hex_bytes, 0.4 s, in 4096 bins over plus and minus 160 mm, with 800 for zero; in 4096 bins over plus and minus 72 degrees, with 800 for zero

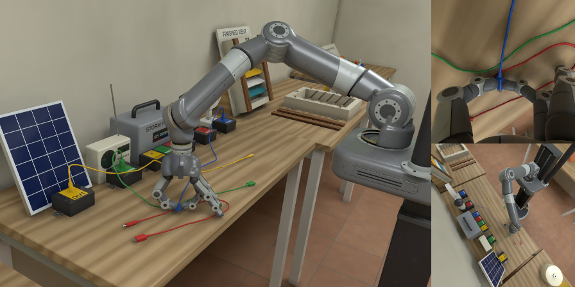R -47 636 1059, 5 100 -7, 100 -5 5, 7, tips 0 -22 158, 30 110 169, 0 8 158, -30 111 168. Base. Camera 646, 3 37 93, 100 -9 0

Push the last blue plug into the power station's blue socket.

7ED80B781800800800FFF80080E7E68008067FB80080080080078C84E800800800
